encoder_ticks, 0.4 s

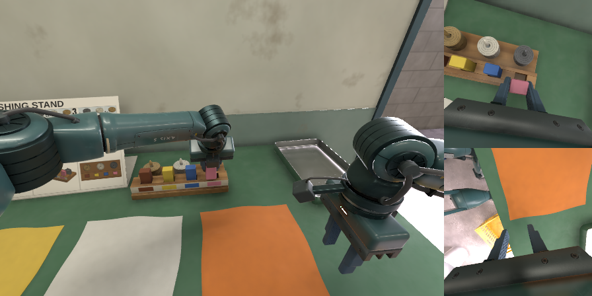R joints 76 64 -62 138 -83 105 -16, 302 -228 133, 0 -1 -100, 100 0 0, 40. L joints 98 3 -104 69 -106 70 72, 612 -25 107, 49 2 -87, 3 -100 -1, 32. Torso joints 316. Base. Head -6 31. Camera 119 -9 467, 85 -9 -52, -10 -99 0
2913,2772,1337,3619,1101,3243,1863,40,3166,2085,869,2828,842,2848,2872,32,316,0,0,2048,1982,2406

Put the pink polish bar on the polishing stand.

2913,2772,1338,3619,1101,3243,1863,40,3145,2046,876,2730,852,2828,2810,26,316,0,0,2048,1983,2407
